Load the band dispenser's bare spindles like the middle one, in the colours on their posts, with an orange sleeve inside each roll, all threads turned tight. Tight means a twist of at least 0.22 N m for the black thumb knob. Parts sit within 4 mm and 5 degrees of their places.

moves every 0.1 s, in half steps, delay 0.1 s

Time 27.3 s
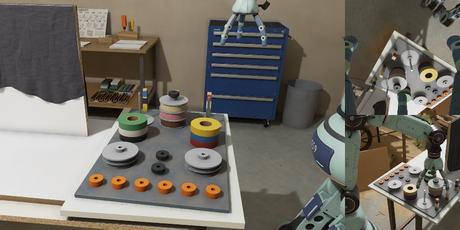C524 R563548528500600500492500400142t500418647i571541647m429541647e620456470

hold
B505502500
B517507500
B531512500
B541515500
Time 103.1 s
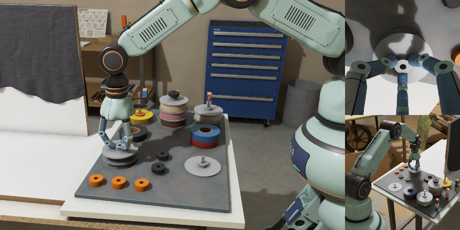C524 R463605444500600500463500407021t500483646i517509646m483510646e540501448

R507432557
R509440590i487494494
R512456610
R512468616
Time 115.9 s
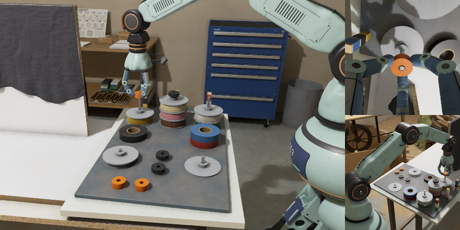C524 R471594511500600500463500407028t500477646i520511646m481511646e545499480

R500510500
R499524498
R499544498
R500554500
R500550500
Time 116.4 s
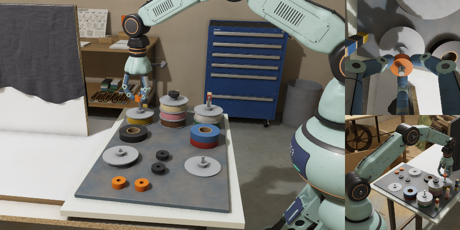C524 R471601511500600500463500407028t500477646i520511646m481511646e543503480

R500532500t500507498i490495496m509493496
R500518500t500502499i497498499m503498499
Rt500499500i501501500m499501500
Rt500497500i503502500m498502500
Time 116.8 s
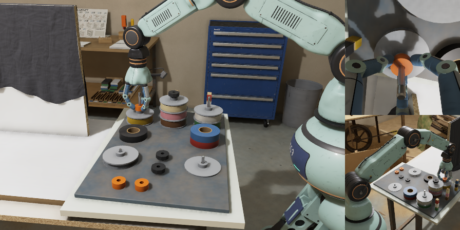C524 R470607511500600500463500407030t500476646i520511646m481511647e542505481

R500500500t500496500i504502500m497502500
hold
Ri503502500m496502500
R500498500
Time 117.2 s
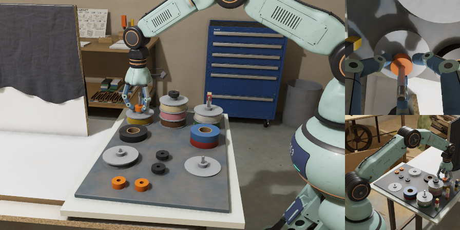C524 R470607511500600500463500407038t500472646i524513646m478513647e542505481

R502488499t500499500
R500472500t500494500i505503500m494504500
R500446500t500482500i515509500m484509500
R499428498t500472500i525514500m475515500
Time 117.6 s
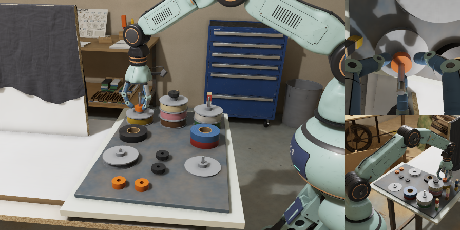C524 R470603511500600500463500407046t500468646i527516646m473516647e544502480

R499424479500502500500t500476500i522513500m478513500
R497434454
R493464424500504500500
R490496398499506498500t500498500
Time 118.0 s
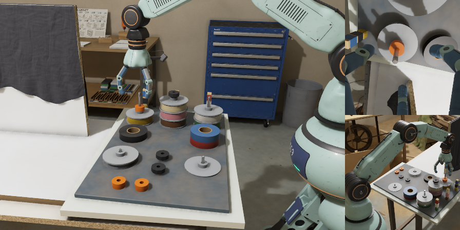C524 R470588504500600500462500408100t500442646i550529647m450529647e547494475

R490528391
R492550401500504500500
R495568436
R500574468
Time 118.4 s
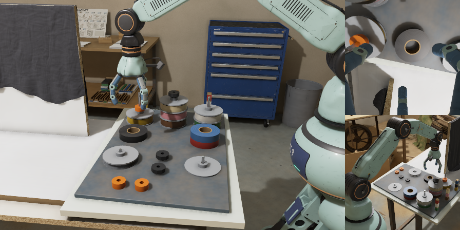C524 R468595482500600501458501409102t500441646i551530646m449530647e544495466

R501560489
R499536498
R500516500
R500506500
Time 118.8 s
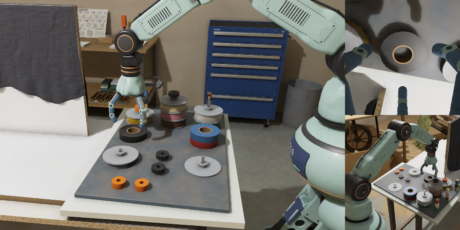C524 R468606480500600500458500409102t500441646i551530646m449530647e541499466

hold
hold
R500508500
R499520498t500507500i495497500m504498500
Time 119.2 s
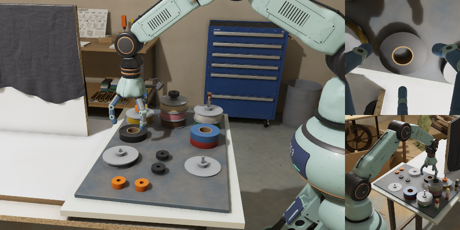C524 R468607480500600500458500409102t500441646i551530646m449530647e541500466

R499536498
R497544499m504498500
R500538500t500501500i495497500m504497500
R500524500i495497500m504497500
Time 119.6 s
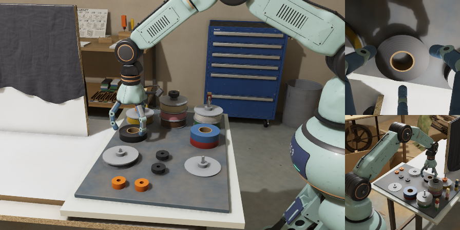C524 R468615480500600500458500409091t500447647i547527646m453528647e539504466

R502512499t500496500i499500500
R500506500t500501500i497498500m503498500
Rt500507500i490494499m510494499
Rt500513499i483490498m517491498
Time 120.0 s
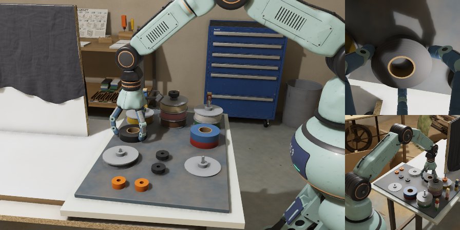C524 R468617480500600500458500409088t500446647i544525646m455526647e538505466

R500498500t500513499i482490497m518490497
R500486500t500513499
R500468500
R500440506m517491498
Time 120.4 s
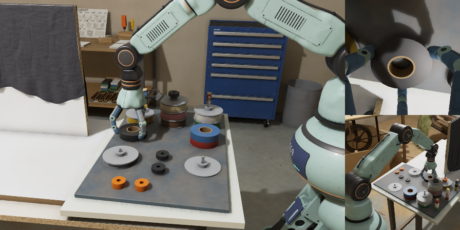C524 R468612480500600500458500409087t500446647i544525646m455525646e539503466

R501414516
R503396541
R505392566500498500500
R507402584499496498500
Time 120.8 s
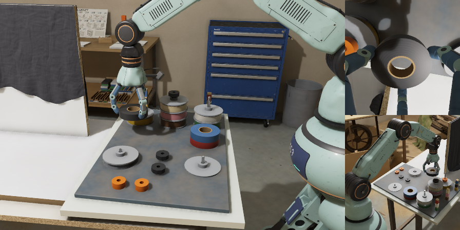C524 R469593488500600500459500409087t500446647i544525646m455525646e545494469

R507414595499494498500
R507442589
R507470576500496500500
R505514551
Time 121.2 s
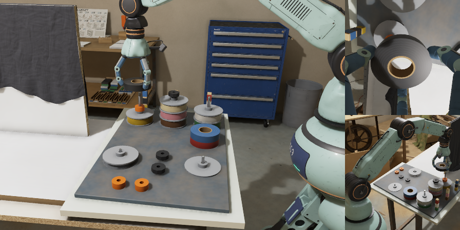C524 R470580507500600500462500407087t500446647i544525646m455525646e548494477

R501552529
R499576511
R501580502
R502562499
